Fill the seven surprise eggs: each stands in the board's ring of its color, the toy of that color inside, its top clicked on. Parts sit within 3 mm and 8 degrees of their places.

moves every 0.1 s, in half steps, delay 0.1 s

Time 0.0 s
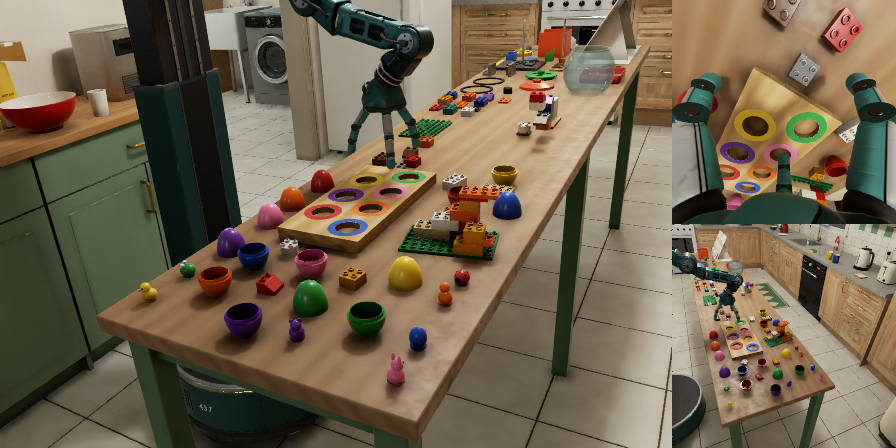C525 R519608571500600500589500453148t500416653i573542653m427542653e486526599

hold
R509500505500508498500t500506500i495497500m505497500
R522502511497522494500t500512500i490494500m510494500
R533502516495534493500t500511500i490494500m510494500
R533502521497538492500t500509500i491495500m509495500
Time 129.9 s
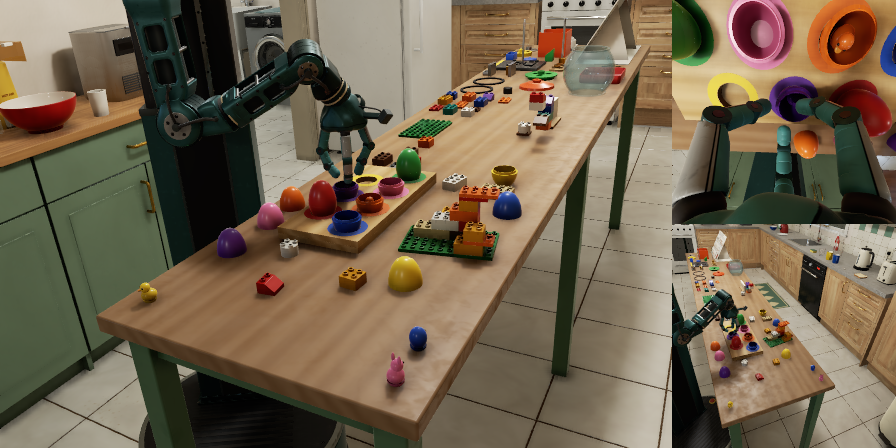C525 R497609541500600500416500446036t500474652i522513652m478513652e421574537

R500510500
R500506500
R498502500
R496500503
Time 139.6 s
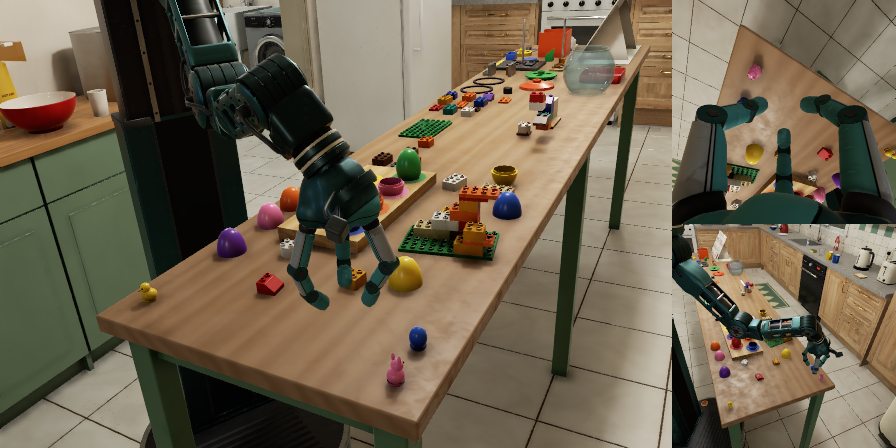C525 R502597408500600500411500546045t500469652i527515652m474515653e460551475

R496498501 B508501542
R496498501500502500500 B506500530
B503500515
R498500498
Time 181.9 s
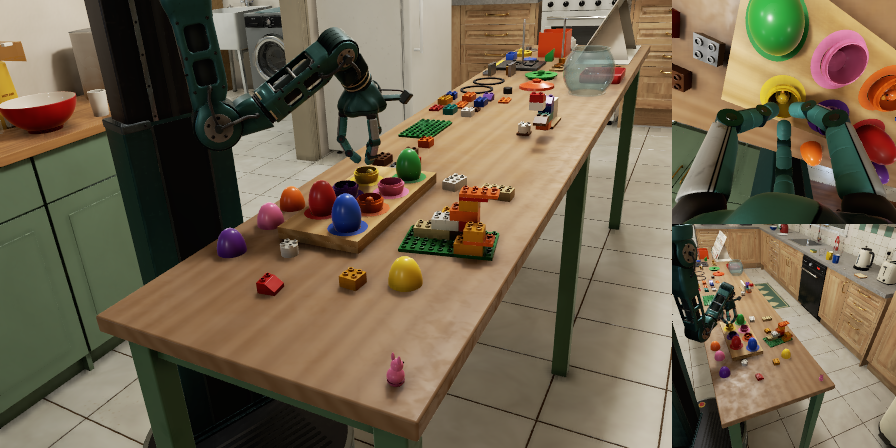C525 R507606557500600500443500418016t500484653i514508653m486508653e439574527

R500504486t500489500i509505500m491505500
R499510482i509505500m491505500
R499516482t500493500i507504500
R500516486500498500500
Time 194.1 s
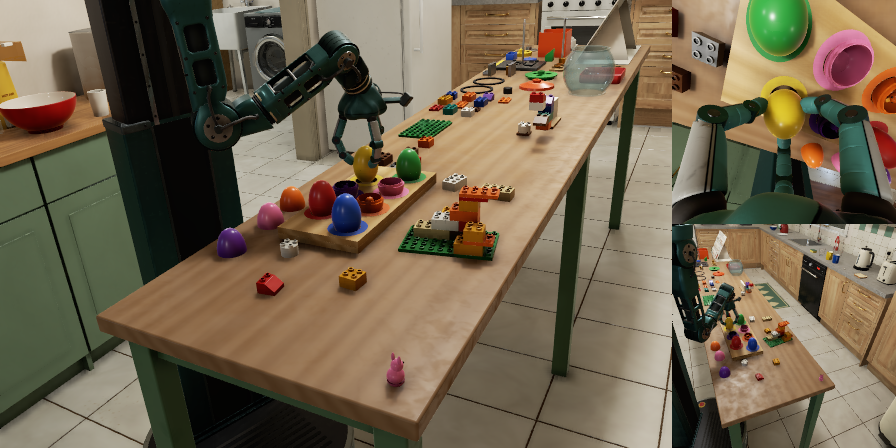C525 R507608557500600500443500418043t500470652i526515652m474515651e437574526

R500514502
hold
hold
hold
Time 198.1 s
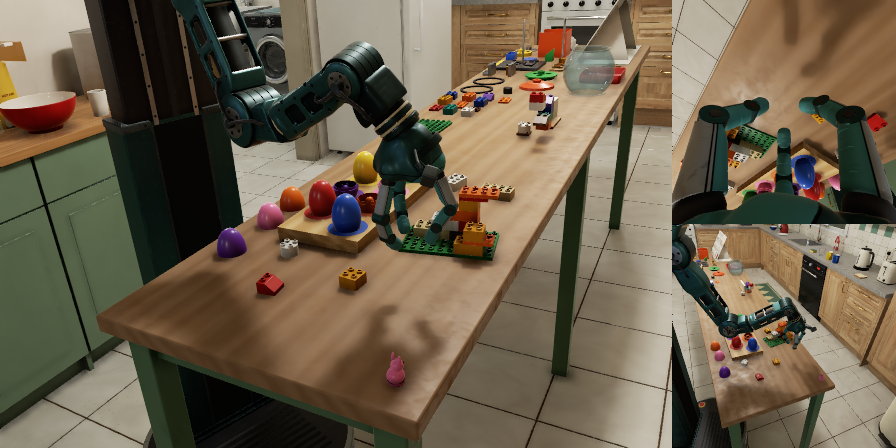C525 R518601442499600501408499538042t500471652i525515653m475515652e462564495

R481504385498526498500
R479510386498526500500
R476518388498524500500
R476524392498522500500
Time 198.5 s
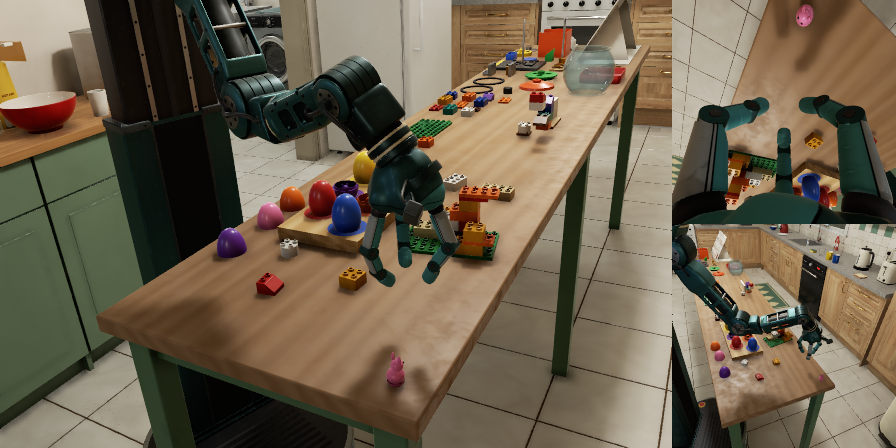C525 R515602421500600501415499552042t500471652i525515653m475515652e464559485

R476530404498518500500
R478530418498514500500
R483526438498510498500
R488518457498508498500
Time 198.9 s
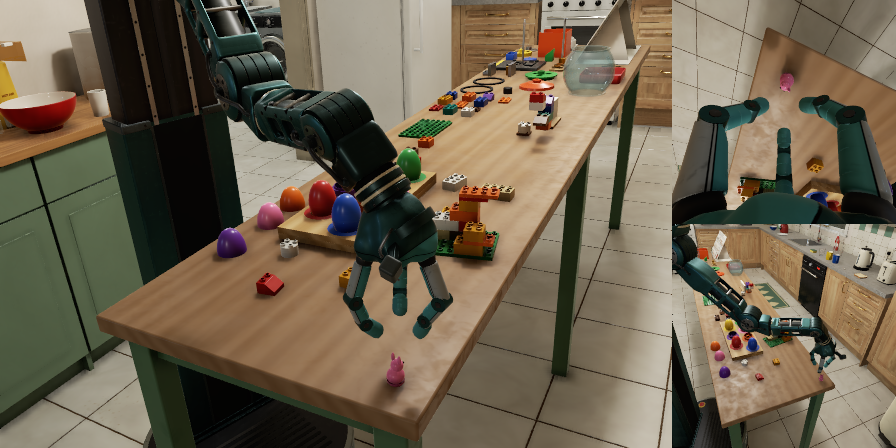C525 R510608402499600501422499563042t500471652i525515653m475515652e465548472

R493510479
hold
hold
hold
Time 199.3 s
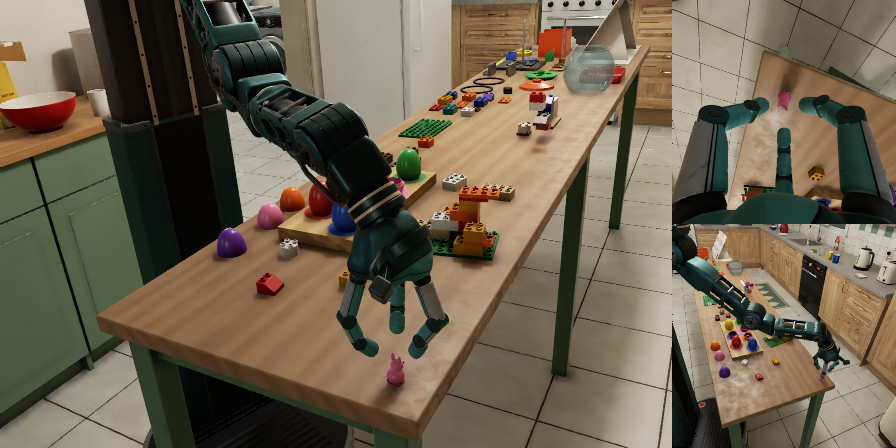C525 R509610398500600500424500565042t500471652i525515653m475515652e465543467

hold
hold
R502514500t500504500i496497500m503498500
R502528502
R502534502t500505500i495497500m503498500
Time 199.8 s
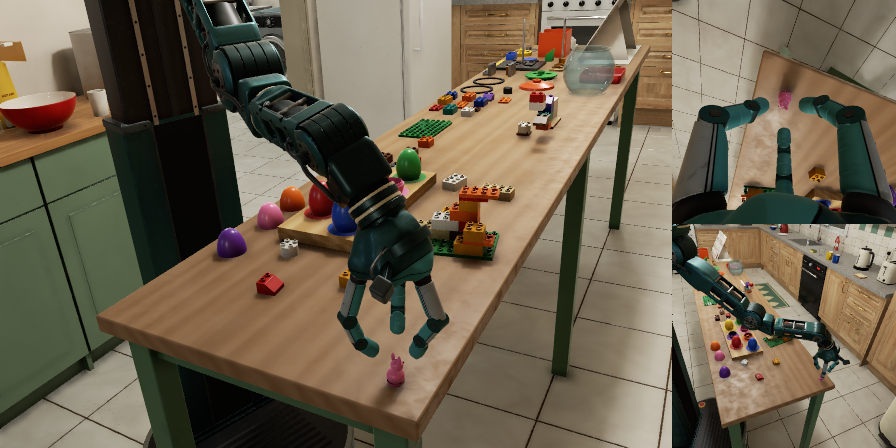C525 R509612398500600500424500565039t500473652i524514653m476514652e466543467

R500532502t500504500i495497500m503498500
R500524500t500504500i495497500m503498500
R500516500t500504500i495497500m503498500
Rt500504500i495497500m504498500
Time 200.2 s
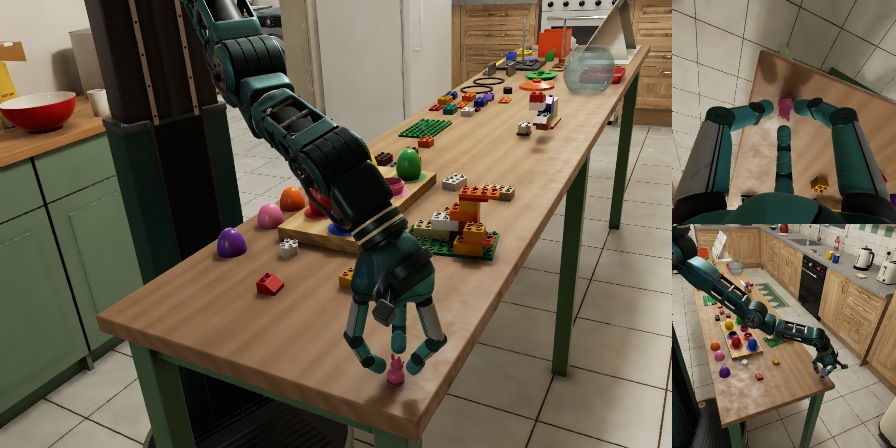C525 R509617398500600500424500565028t500478652i518510653m480512652e467541465

Rt500504500i495497499
Rt500504500i495497499m504498500
Rt500504500i495497500m504498500
Rt500504500m504498500
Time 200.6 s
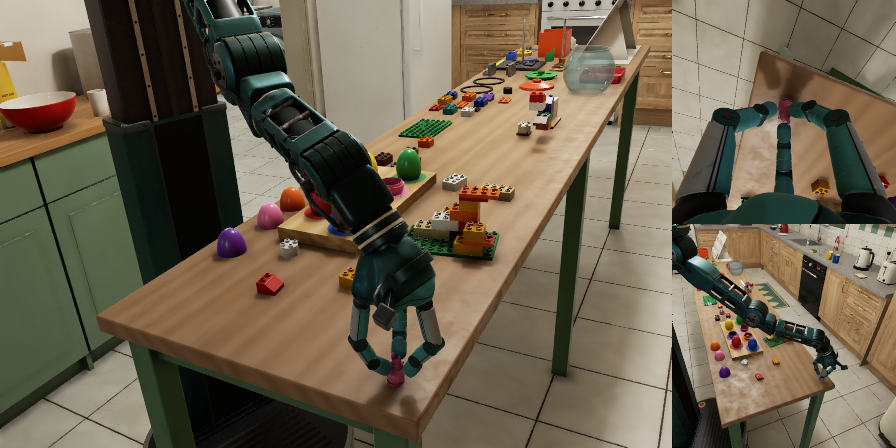C525 R509618398500600500424500565017t500483652i512507652m483510652e467541465

Rt500504500i496498500m504498500
Rt500505500i495497500m504498500
Rt500502499i497498498m503498499
Rt500502498i495497497m504498497
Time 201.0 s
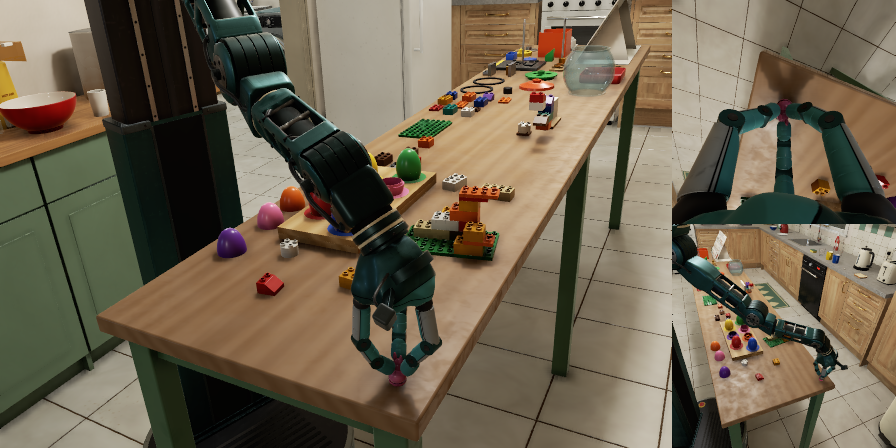C525 R509618398500600500424500565011t500486653i510506654m486508653e467541465

R500500502
R501482506i496498498
R502462516500498500500
R503450538500494500500
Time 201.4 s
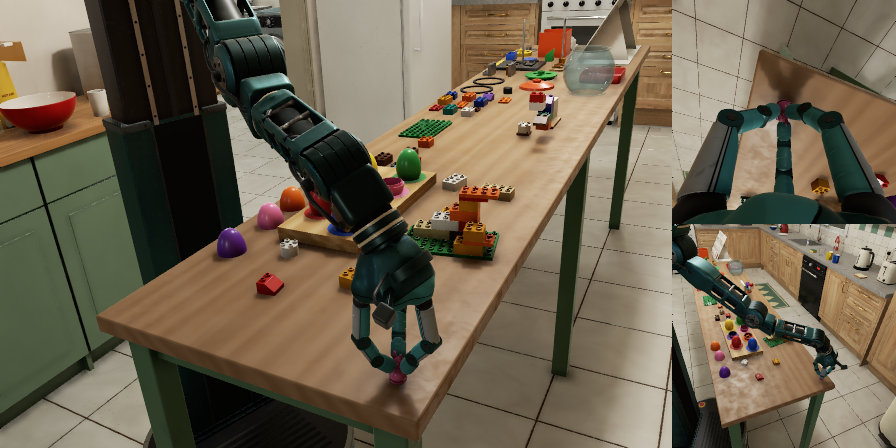C525 R509615399500600500424500565011t500486652i509505653m486508652e466545468

R503446562500492500500
R506448584500488500500
R508452598500484502500
R510462610500480502500
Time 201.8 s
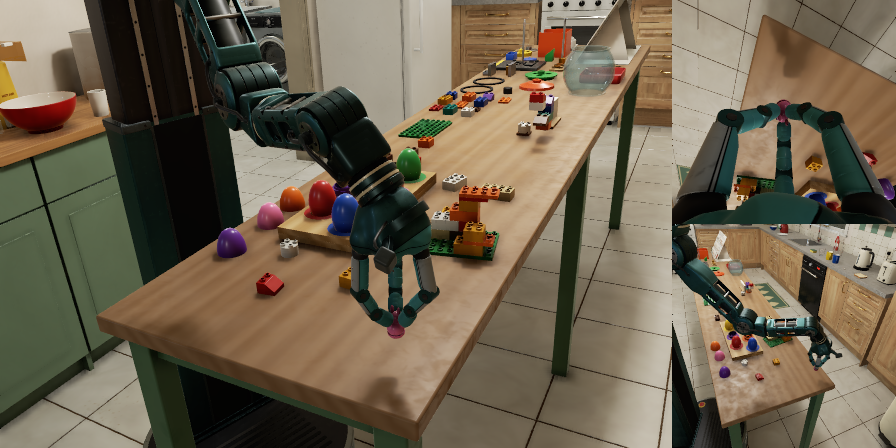C525 R510605412500600499419501559011t500486652i509505653m486508652e462557482

R508474614502478500500
R509486618502478500500
R509494618502476502500
R511500618502472502500
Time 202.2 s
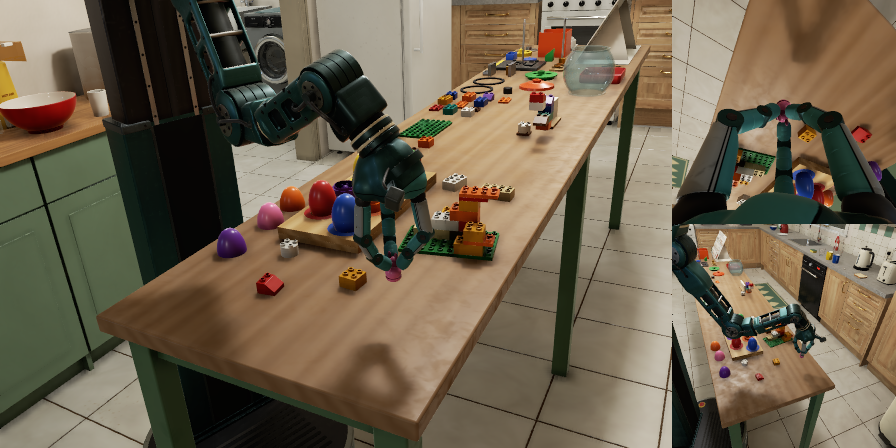C525 R511600433500600499412501548011t500486652i509505653m486508652e459564493

R511502618502470500500
R511502618502468500500
R509500618502468500500
R509500616502466500500
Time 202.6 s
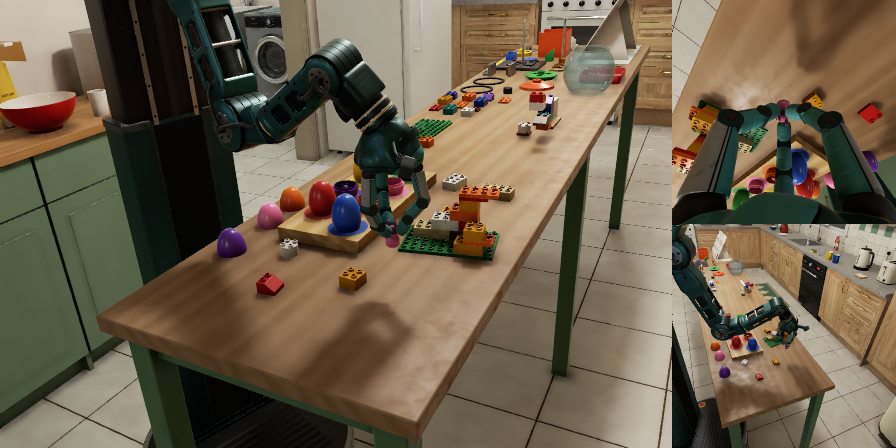C525 R513600460500600499403500526011t500486652i509505653m486508652e453571509

R509500616502464500500
R509500616502462502500
R508500614502460502500
R510502610502460500500
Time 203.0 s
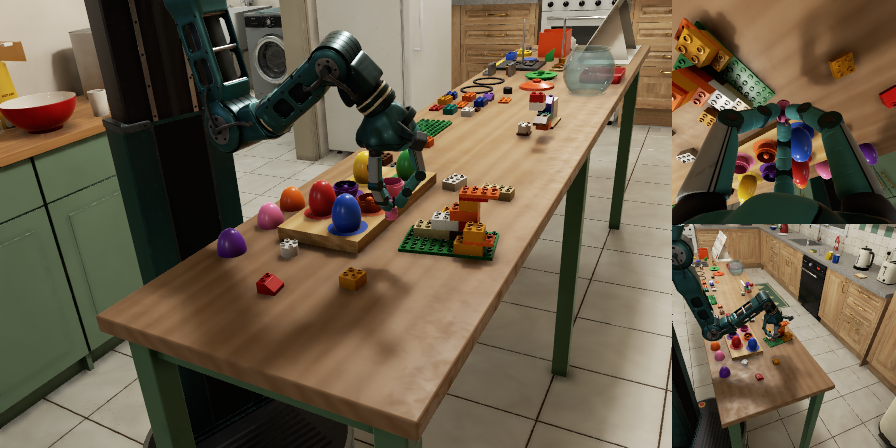C525 R515600482500600499400500504011t500486652i509505653m486508652e449573516

R510502608502460500500
R509500604502460500500i496498497m503497499
R509500604502460500500
R507500602502460500500
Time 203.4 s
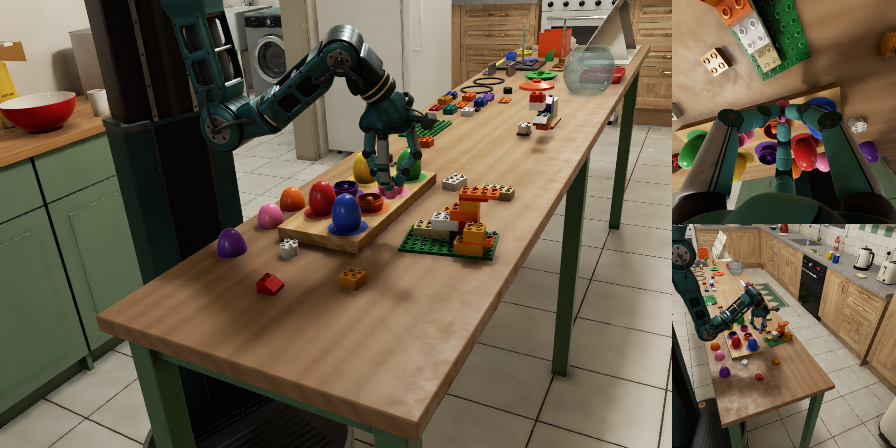C525 R517600507500600499404500471011t500486652i509505652m486508652e445574523

R507500602502460500500
R508500596502462500500
R507500588502466500500
R506500572502474500500
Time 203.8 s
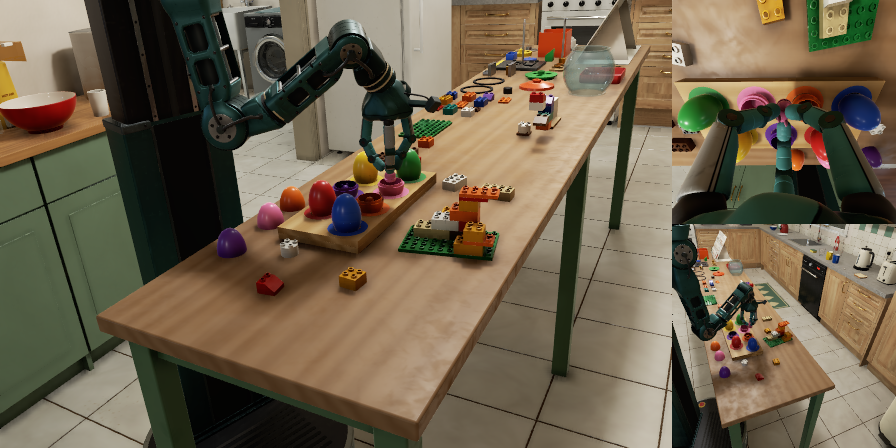C525 R518600525500600499414500448011t500486652i509505652m486508652e445574525

R504500554502482500500
R502500530502490500500
hold
Ri497498499m503497498
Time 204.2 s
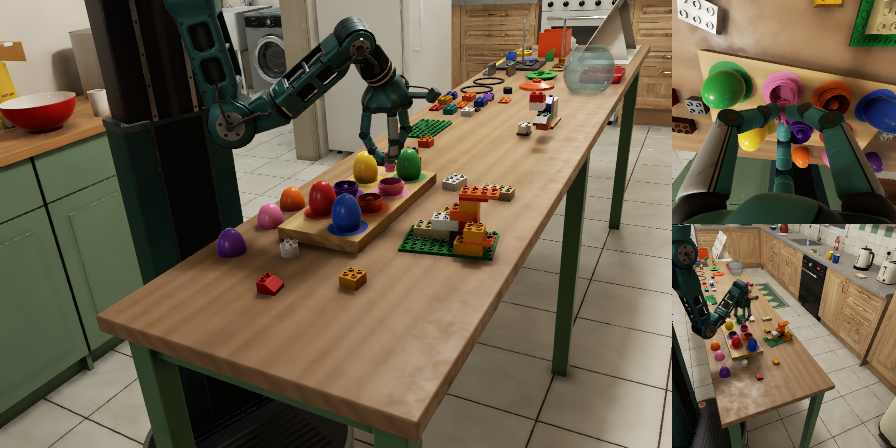C525 R519600537500600500423500436011t500486652i509505652m486508652e447574526

R500500498500500500500m503497498
R500500500m503497498
R500514500m503497498
R500534500m503497498
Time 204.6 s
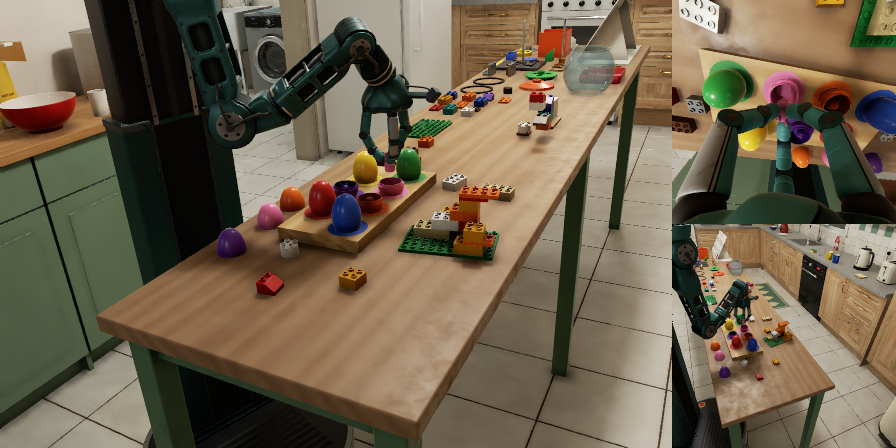C525 R519600537500600500423500436011t500486652i509505652m486508652e447574526

R500546498m503497498
R500544498m503497498
R500534500m503497498
R500524500m503497498
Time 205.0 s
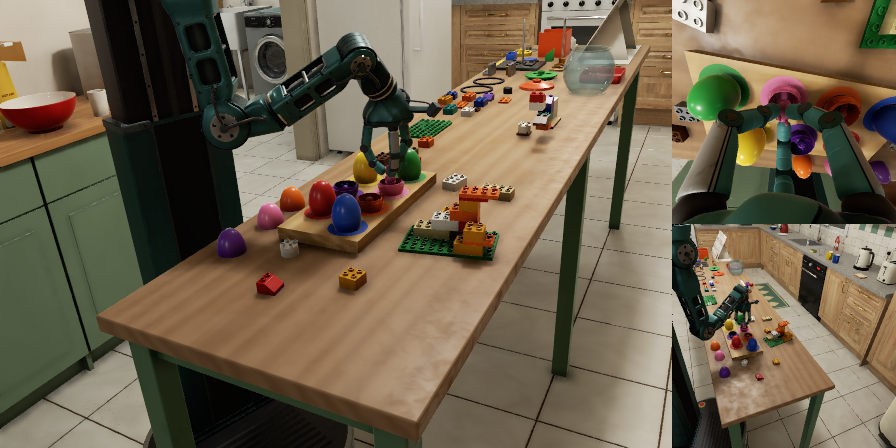C525 R519609537500600500423500436011t500486652i509505652m486508652e443574526

Rm503497498
Rm503497498
R500500500m503497499
Rm503497499
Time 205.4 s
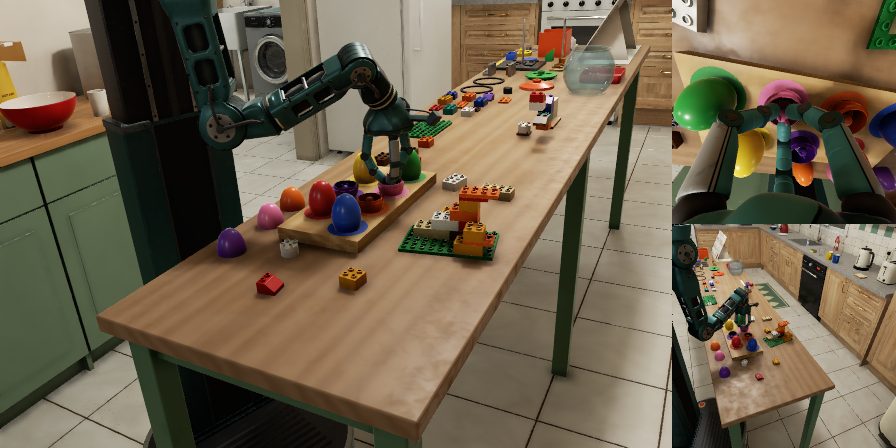C525 R519611537500600500423500436011t500486652i509505652m486508652e443574526

Ri497498499m503497499
Rt500501499i499499499m501499499
R500498500t500499500i501500500m500500499
R500482500m499500500
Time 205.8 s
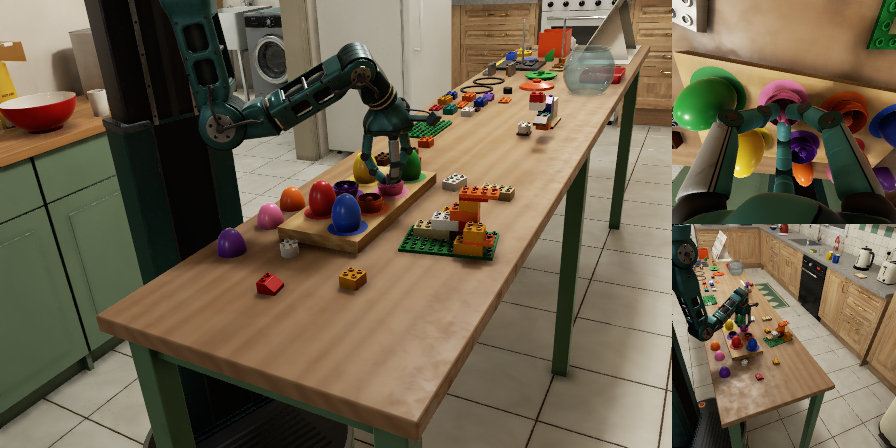C525 R519611537500600500423500436012t500486652i510506652m485508652e442574526

R500464500
R500468500
R500484500
hold
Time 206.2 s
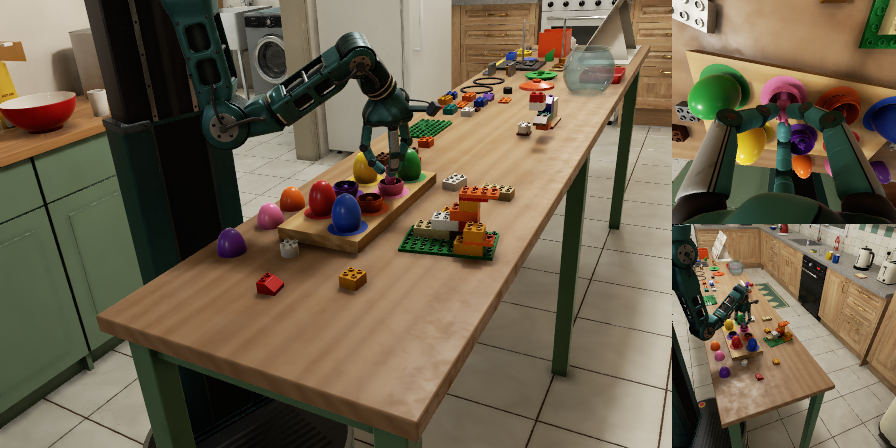C525 R519606537500600500423500436014t500485652i510506653m485509652e444574526

hold
hold
Ri501500500
Ri504502500
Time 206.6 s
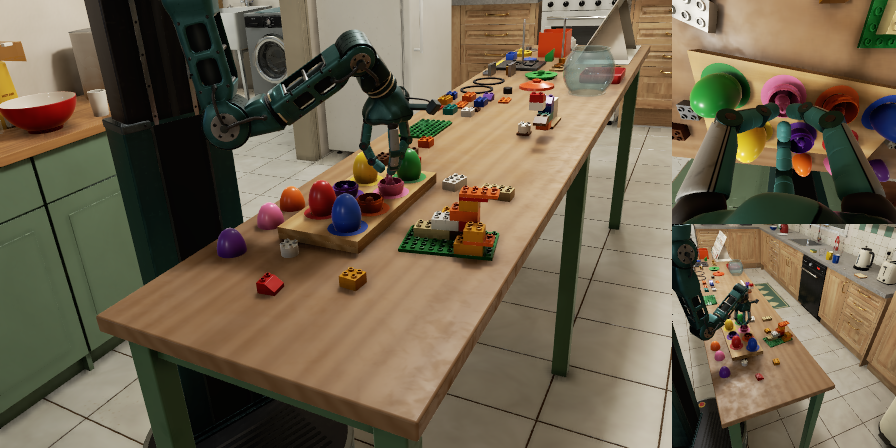C525 R519606537500600500423500436014t500485652i510506653m485509652e444574526

Rt500499500m501499500
R500502500t500497500i504503500m500500501
R503508495t500492500i507504500m495503500
R505514493
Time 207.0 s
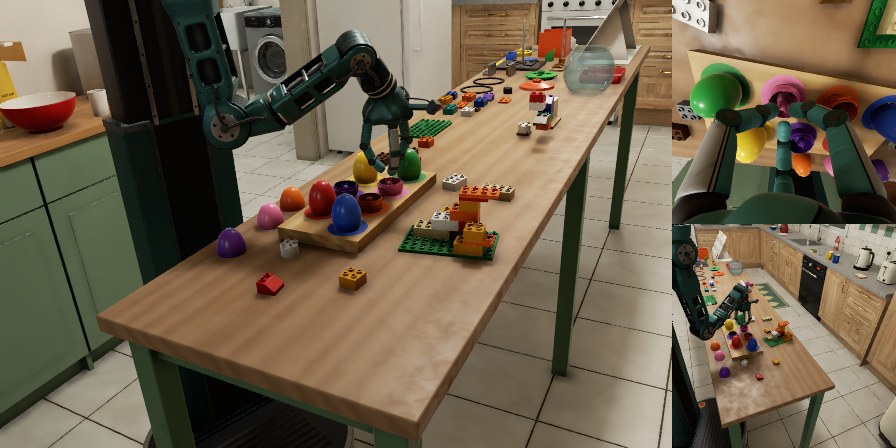C525 R519606537500600500423500436018t500483652i514508652m485509653e444574526

R505516493i505503500
R501514496
R502512498
R500510500
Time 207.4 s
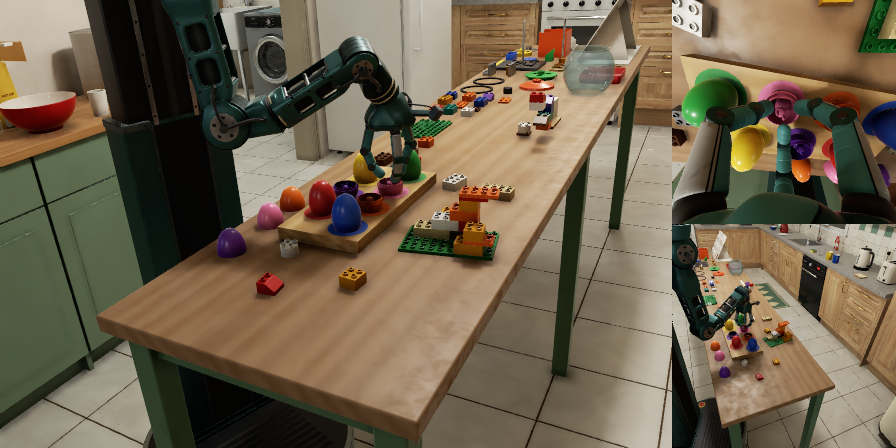C525 R520609536500600500423500436030t500477652i520512652m480512652e444574526

R500506500
R500504500
hold
R502500500
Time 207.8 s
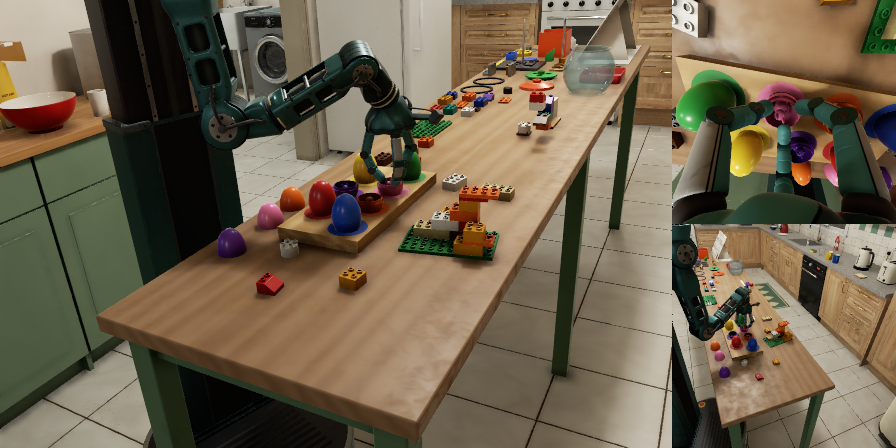C525 R520610536500600500423500436030t500477652i520512652m480512652e444574526

R504500499
R504500497
hold
R500498500
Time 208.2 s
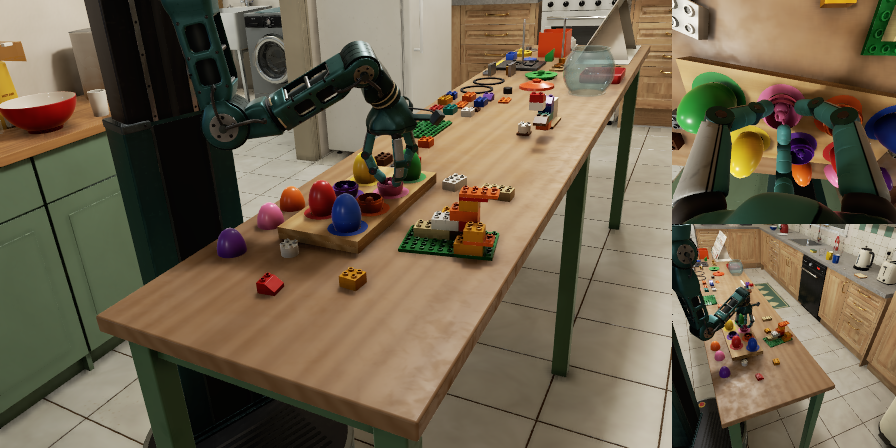C525 R520610535500600500423500436030t500477652i520512652m480512652e444574526

R500494500
R500490500
R500488500
R500490500
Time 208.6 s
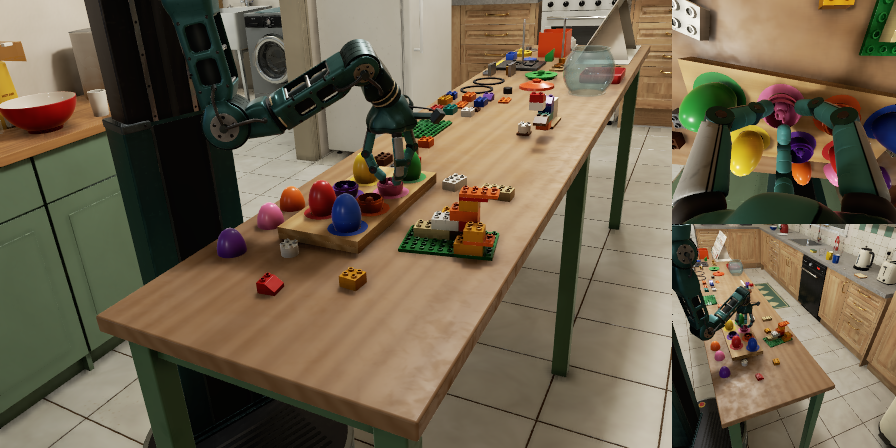C525 R520609535500600500423500436030t500477652i520512652m480512652e445574526

R500488500
R500484500
R500486500
hold
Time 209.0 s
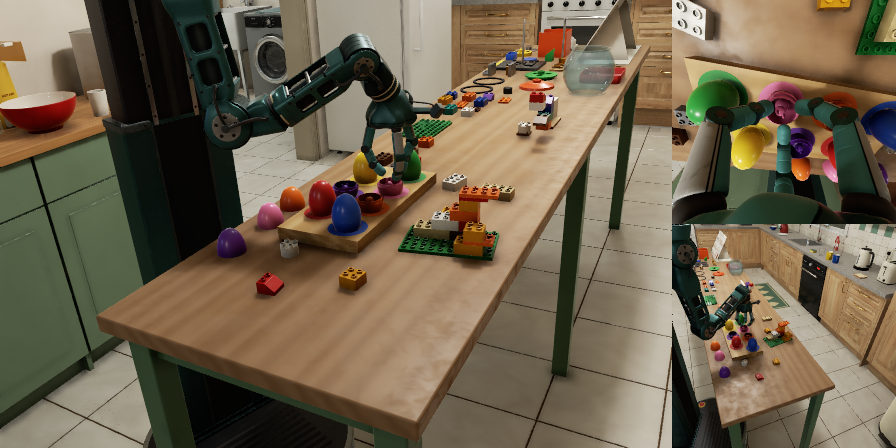C525 R520607535500600500423500436030t500477652i520512652m480512652e445574526

hold
hold
R490490487500504500500t500494500i505503500m495503500
R480480473500510500500t500489500i510506500m490506500
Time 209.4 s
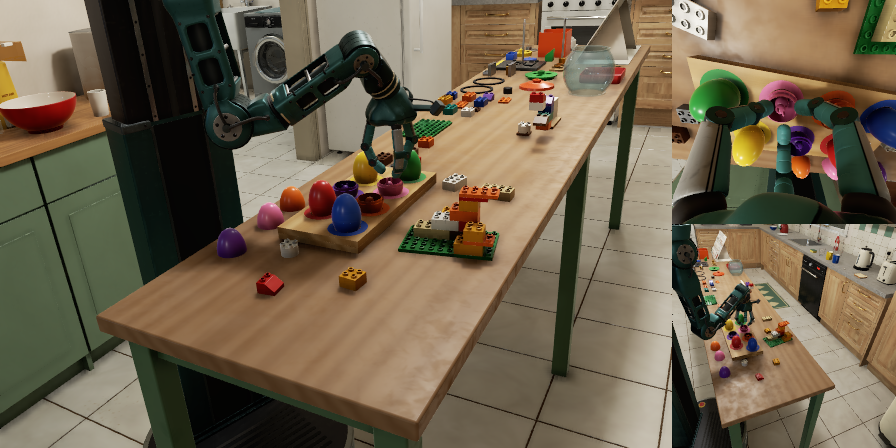C525 R520605535500600500422500437032t500476652i521512652m479512652e445574526

R465470456500518502500t500484500i514508500m486508500
R457464444500524502500t500483500i516509500m484509500
R450460434500530500500t500487500i512507500m488507500
R448464431498534500500
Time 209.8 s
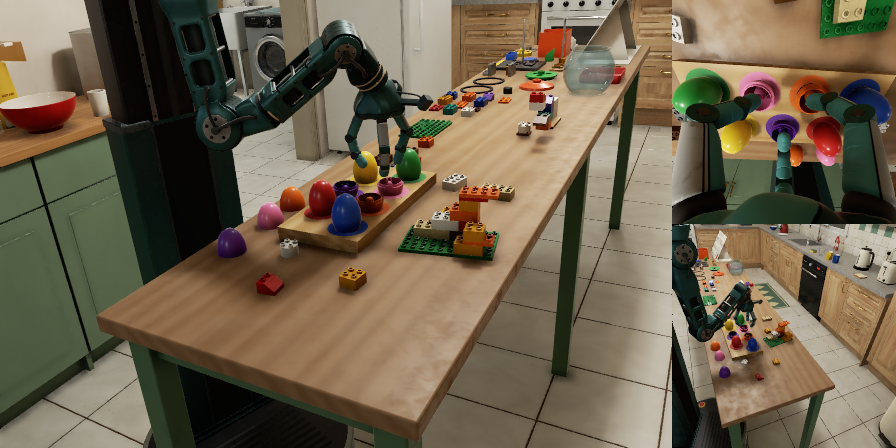C525 R512598524500600501413501450070t500456652i537522653m463521652e441574525

R448472431498538502500
R450480432498538502500
R452488436498536500500
R453494438498536500500
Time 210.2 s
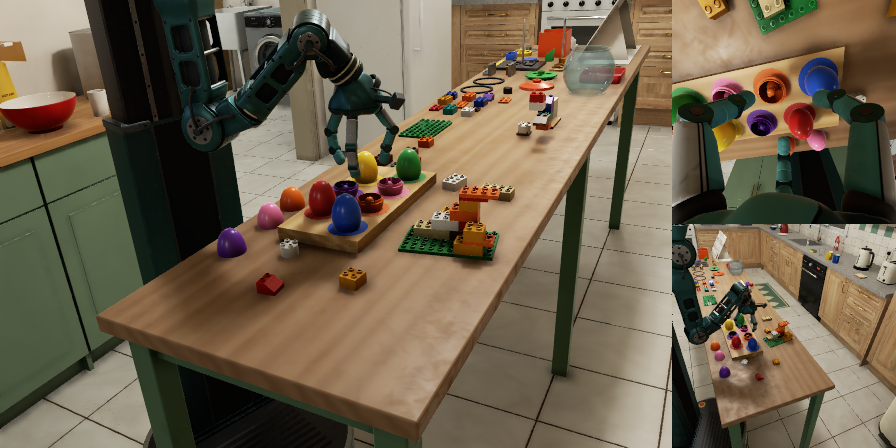C525 R501593510500600500403500475076t500454652i540523652m460523652e435574526

R455498440500538502500
R455500440500538502500
R457500442498536500500
R462500445498534500500
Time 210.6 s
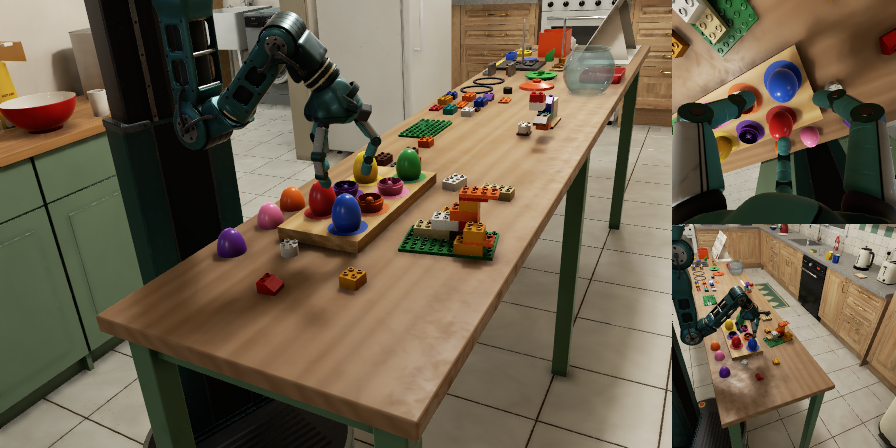C525 R492593497500600501400500502076t500454652i540523652m460523652e431574529

R467500454498528502500
R475500467498520502500
R485500482498512500500
hold
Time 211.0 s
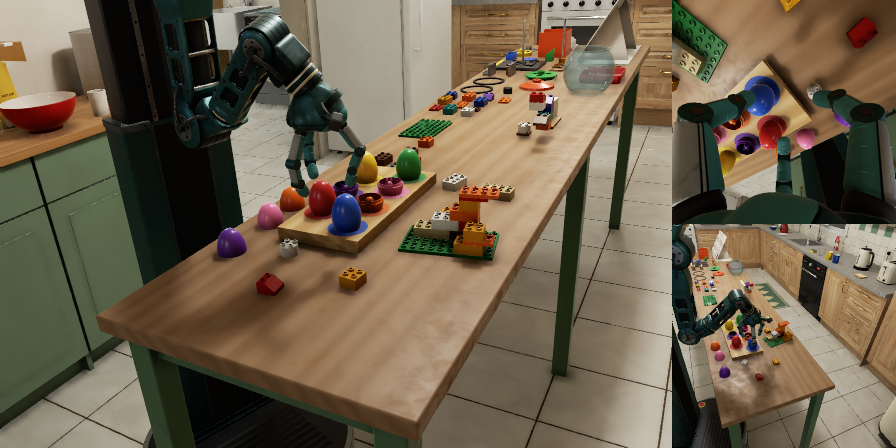C525 R486593490500600500402500518076t500454652i540523652m460523652e431574530

hold
hold
B496500500
B486500499
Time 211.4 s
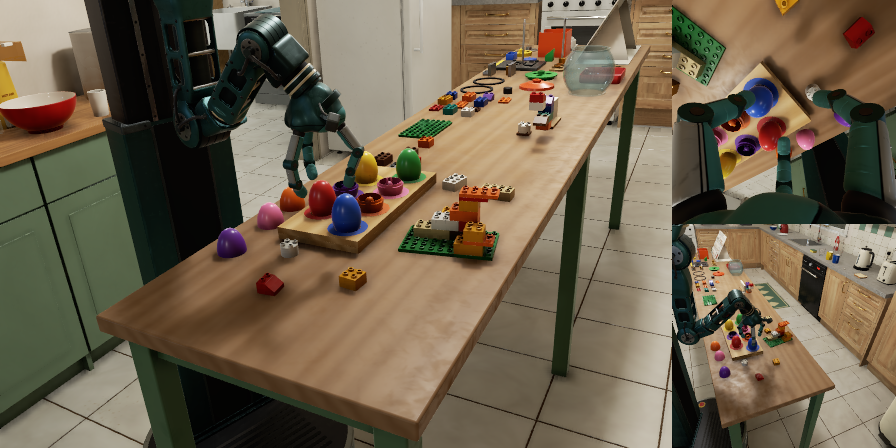C525 R486593490500600500402500518076t500454652i540523652m460523652e431574531

B471500498
B456500496
B446500495
B440500495
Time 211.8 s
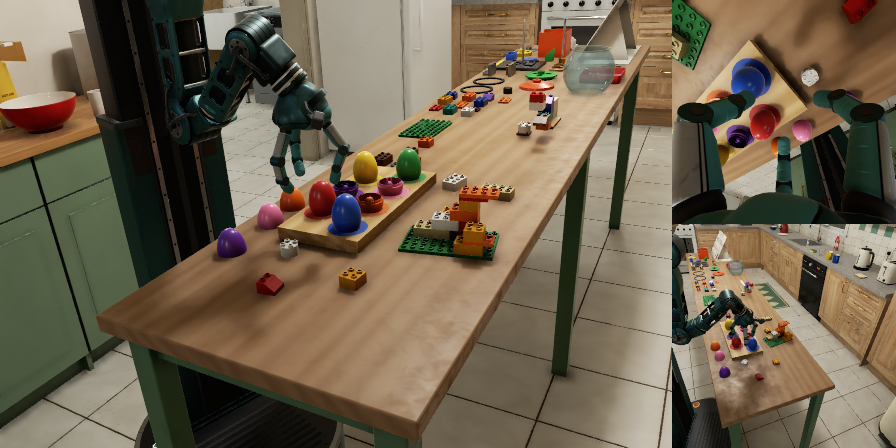C525 R476593502500600500402500518076t500454652i540523652m460523652e421574543

B439500495
B444500495
B453500495
B466500497
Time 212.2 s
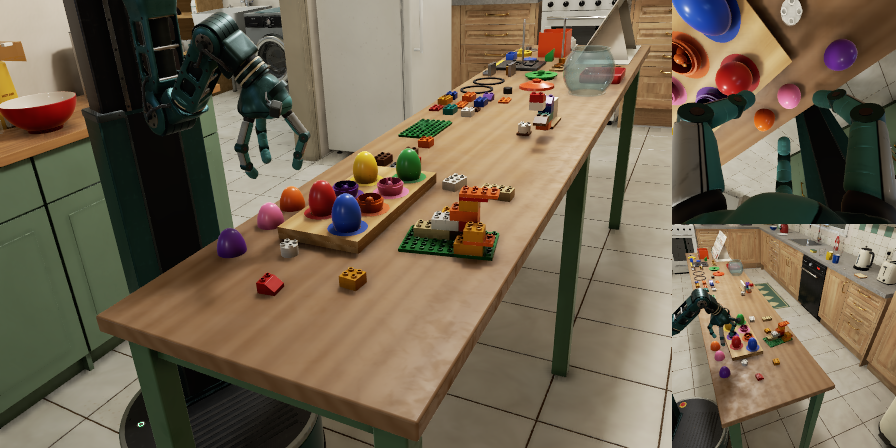C525 R460593520500600499402500520076t500454652i540523652m460523652e406574561

B480500498
hold
hold
R505502493
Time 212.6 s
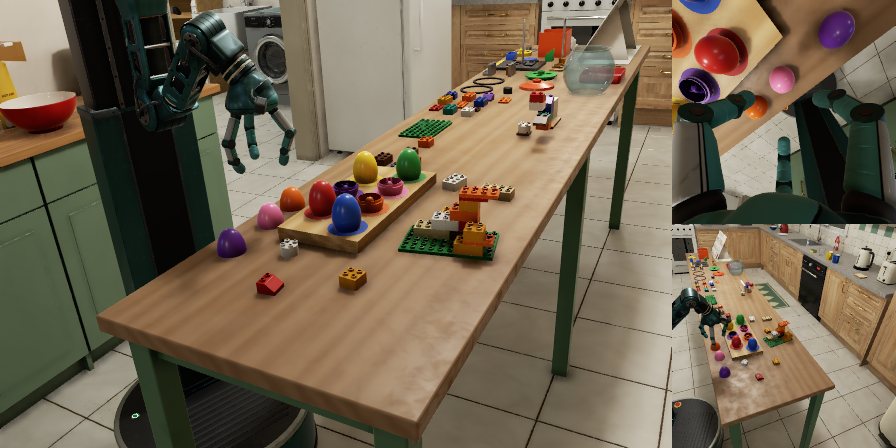C525 R456593524500600499402500520076t500454652i540523652m460523652e403574566

hold
hold
hold
R500514502500486500500 B500500500
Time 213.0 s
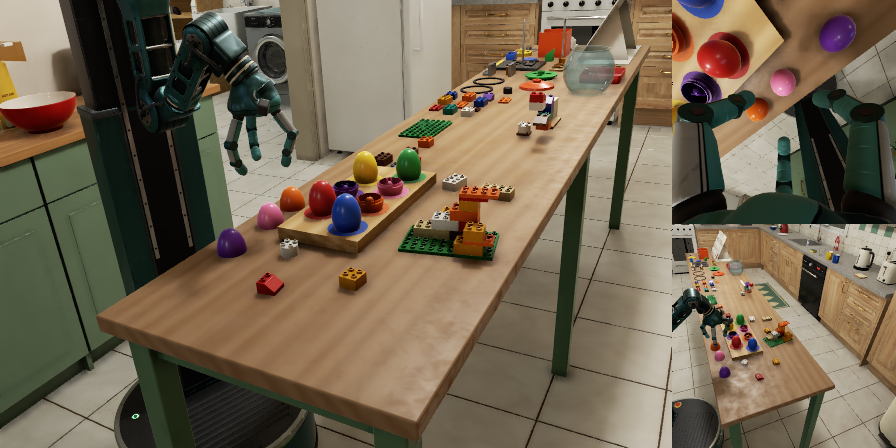C525 R457593523500600500402500520076t500454652i540523652m460523652e403574565

R502528498500472500500
R502534498500462500500
R500528500500460500500
R498526502500460500500
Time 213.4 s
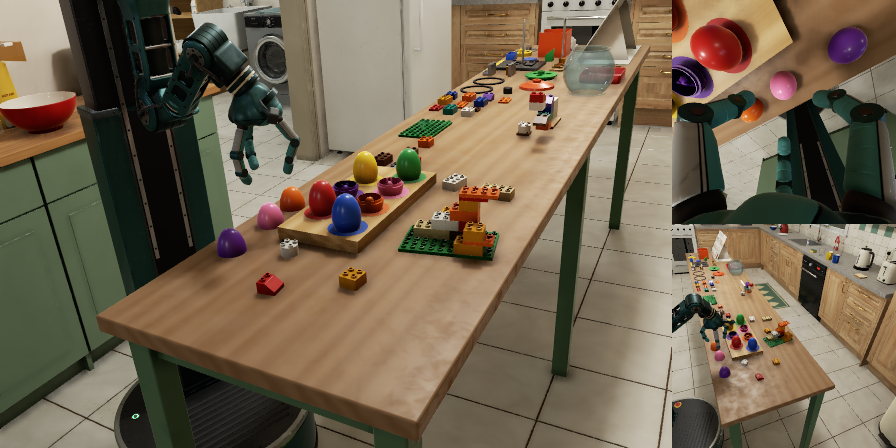C525 R457599523500600500400500496076t500454652i540523652m460523652e403574566

R500524500500460500500
R502526500500460500500
R502528500500462500500
R500530500500464500500
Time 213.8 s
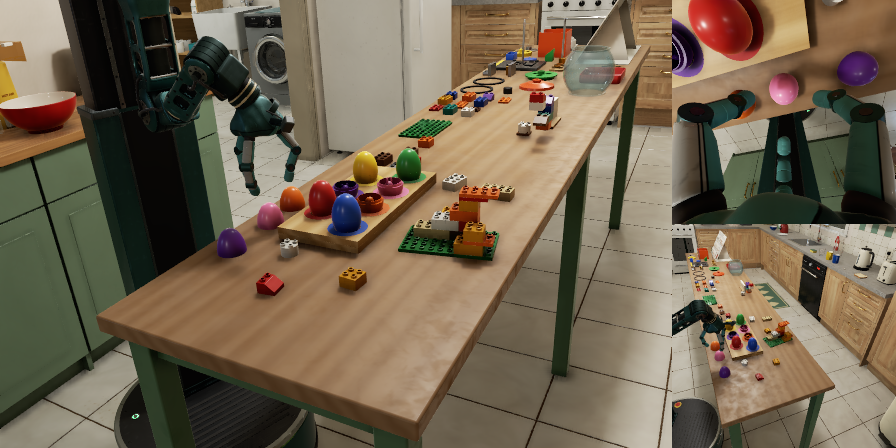C525 R457603523500600499404500471076t500454652i540523652m460523652e404574565

R500528500500468500500
R500518500502480500500
hold
hold
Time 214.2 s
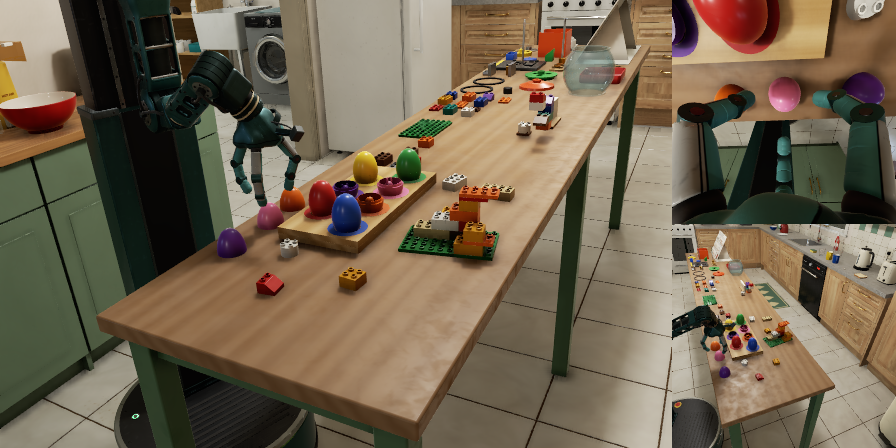C525 R458608523500600500411500454076t500454652i540523652m460523652e405574564

hold
R500524500t500505500i496497500m504498500
R502546500498500500500
R500554500m504498500
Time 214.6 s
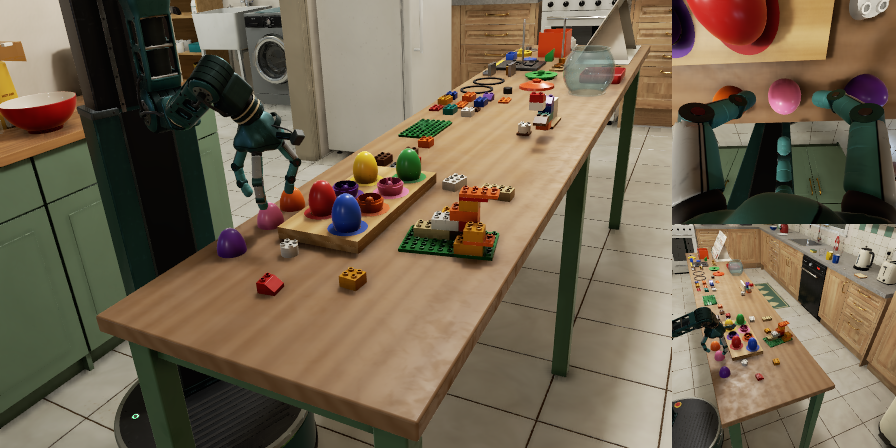C525 R458613523500600500411500454071t500457652i538522653m462522652e404574565

R500548498t500504500i496497500m504498500
R500538498t500504500i496497500m504498500
R500526500t500504500i496497500m504498500
R500512500t500504500i496497500m504498500
